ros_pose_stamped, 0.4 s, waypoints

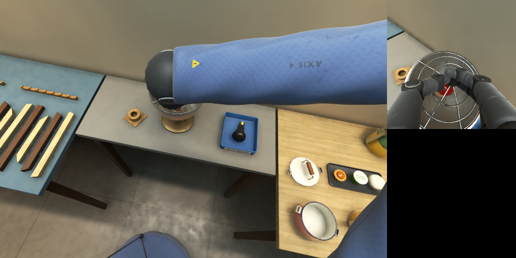R 737 5 239, 68 16 -71, 47 -85 26, 0, tips 0 -12 174, 15 -6 171, -15 23 178. Base. Camera 289 -118 779, 47 4 -88, 19 -98 6
pose: {position: {x: 0.7372, y: 0.0048, z: 0.2394}, orientation: {x: 0.883, y: 0.277, z: 0.378, w: 0.026}}
gripper: {position: 0.0000}
thumb: {thumb_x: 0.0000, thumb_y: -0.0120, thumb_z: 0.1736}
index: {index_x: 0.0152, index_y: -0.0058, index_z: 0.1711}
middle: {middle_x: -0.0152, middle_y: 0.0235, middle_z: 0.1781}
base: {forward: 0.0000, left: 0.0000, turn_left: 0.000}

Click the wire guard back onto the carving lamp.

pose: {position: {x: 0.7372, y: 0.0048, z: 0.2234}, orientation: {x: 0.885, y: 0.278, z: 0.374, w: 0.027}}
thumb: {thumb_x: 0.0000, thumb_y: 0.0227, thumb_z: 0.1508}
index: {index_x: 0.0152, index_y: -0.0219, index_z: 0.1608}
middle: {middle_x: -0.0152, middle_y: -0.0148, middle_z: 0.1602}
base: {forward: 0.0000, left: 0.0001, turn_left: 0.000}
